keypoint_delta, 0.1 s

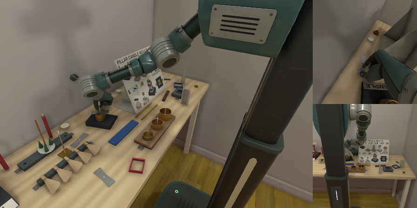R -262 514 737, -27 95 13, 44 0 90, 4, tips 15 33 125, 16 60 125, 7 43 75, -10 40 66, -21 39 60. Base. Camera 530, 3 55 84, 100 -5 0

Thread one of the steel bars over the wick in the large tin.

R500498501499500495503501503t500500500i499502500m500500500r500500500l500500500
